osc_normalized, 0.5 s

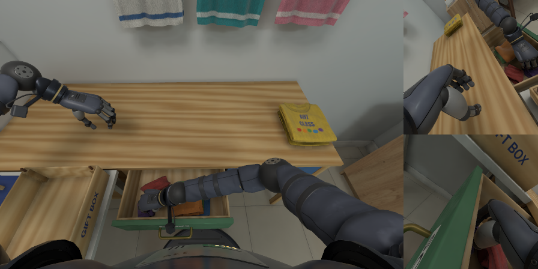R 269 214 665, 0 18 -98, -1 98 18, 7, tips 15 34 125, 22 55 126, 5 56 127, -13 49 122, -27 49 109. L 483 350 953, -1 0 -100, -12 99 0, 40, tips 15 -19 124, 21 -74 125, 4 -74 125, -12 -75 122, -27 -77 109. Base. Head 0 54. Camera 123 0 1403, 58 0 -81, 0 -100 0

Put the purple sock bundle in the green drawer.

[0.002, -0.013, -0.023, -0.017, 0.000, 0.002, 1.00, 0.000, 0.000, 0.000, 0.000, 0.000, 0.000, 0.000, 0.000, 0.000, 0.000, 0.000, 0.000, 0.000, 0.000, 0.000, 0.000, 0.000, 0.000, 0.000, 0.000, 0.000, 0.17, 0.000, 0.000, 0.000, 0.000, 0.000, 0.000, 0.000, 0.000, 0.000, 0.000, 0.000, 0.000, 0.000, 0.000, 0.000, 0.000, 0.000, 0.000, 0.000, 0.000]
